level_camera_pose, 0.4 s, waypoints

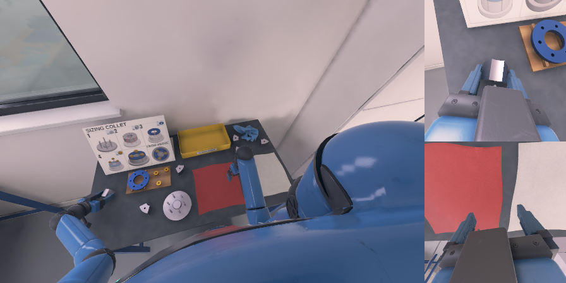R 141 794 341, 0 100 0, 92 0 38, 94. L -581 856 251, 12 73 67, 99 -1 -17, 57. Base. Camera 876, 0 81 58, 100 0 0
R535698335500600500592500538094 L355714313512573567599499483057 B500500500

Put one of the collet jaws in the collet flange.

L356705307511588547597501474047
